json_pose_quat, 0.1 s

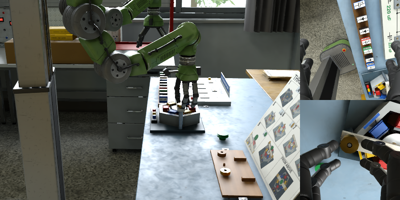R 420 -63 118, 0 -1 -100, -9 100 -1, 35, tips 18 -26 146, 18 26 147, -18 25 147, -18 -25 147. L 390 442 241, 0 0 -100, 88 -48 0, 126, tips 18 74 147, 18 -74 147, -18 -74 147, -18 74 147. Base. Camera 66 -1301 574, 16 93 -33, 98 -17 0
{"right": {"position": [0.420, -0.063, 0.118], "rotation": [0.002, 0.046, -0.999, 0.003], "gripper": 0.035, "thumb": [0.018, -0.026, 0.146], "index": [0.018, 0.026, 0.147], "middle": [-0.018, 0.025, 0.147], "ring": [-0.018, -0.025, 0.147]}, "left": {"position": [0.390, 0.442, 0.241], "rotation": [0.000, -0.860, -0.511, 0.000], "gripper": 0.126, "thumb": [0.018, 0.074, 0.147], "index": [0.018, -0.074, 0.147], "middle": [-0.018, -0.074, 0.147], "ring": [-0.018, 0.074, 0.147]}, "base": [0.000, 0.000, 0.000]}

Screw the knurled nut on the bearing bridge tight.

{"right": {"position": [0.418, -0.055, 0.117], "rotation": [-0.001, 0.278, -0.961, 0.000]}}
